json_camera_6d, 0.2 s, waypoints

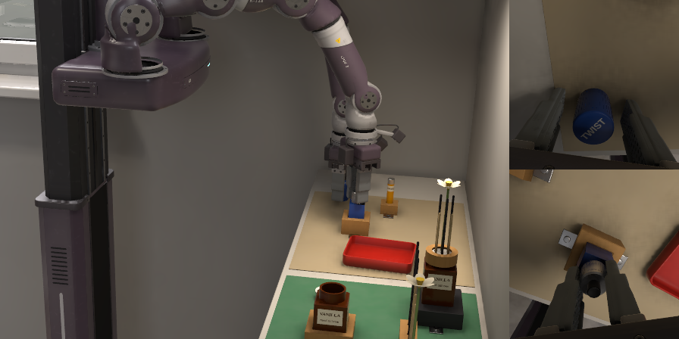R 227 56 1876, -1 95 32, 42 30 -85, 26. L 214 54 2081, -2 94 33, -39 30 -87, 60. Base. Camera 1596, 2 -95 -33
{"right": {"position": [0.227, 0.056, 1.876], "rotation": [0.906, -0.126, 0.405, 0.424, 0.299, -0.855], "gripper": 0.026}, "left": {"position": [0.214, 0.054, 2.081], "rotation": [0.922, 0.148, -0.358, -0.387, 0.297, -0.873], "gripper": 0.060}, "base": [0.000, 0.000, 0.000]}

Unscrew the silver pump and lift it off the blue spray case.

{"right": {"position": [0.228, 0.056, 1.876], "rotation": [0.906, -0.129, 0.404, 0.424, 0.299, -0.855], "gripper": 0.000}, "left": {"position": [0.214, 0.054, 2.082], "rotation": [0.921, 0.152, -0.359, -0.389, 0.295, -0.873], "gripper": 0.060}, "base": [-0.001, 0.001, 0.000]}
